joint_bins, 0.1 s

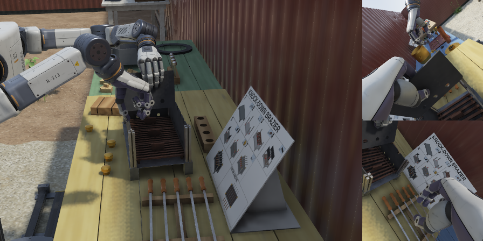R joints 81 81 -60 109 94 -74 2, 501 -379 293, 0 0 -100, 90 43 0, 24, tips 15 27 124, 24 66 125, 6 66 125, -10 40 66, -21 39 60. L joints 86 21 -76 85 113 -49 -36, 549 -113 282, 5 -38 -92, 1 92 -38, 0, tips 15 -39 124, 17 -52 125, 4 -51 124, -13 -48 121, -28 -50 109. Torso joints 654. Base. Camera 501 -1454 732, 11 91 -39, 99 -12 -2

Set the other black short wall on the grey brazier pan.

128 128 128 128 128 128 128 65 128 128 128 128 128 128 128 128 128 128 128 128 128 128 128 126 115 131 111 132 122 115 0 128 128 128 128 128 128 128 128 128 128 128 128 128 128 128 128 128 128 128
